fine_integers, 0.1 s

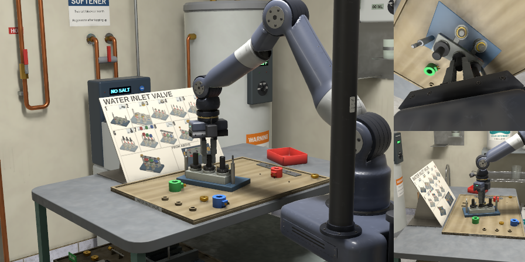R 516 195 90, 0 0 -100, -17 -98 0, 16. Base. Camera -988 910 501, 90 -40 -19, -41 -91 -2
51585,19519,8966,-31295,2725,-4,1607,0,0,0

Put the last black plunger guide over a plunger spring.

51605,19515,8800,-31313,2730,-13,4907,6,2,0
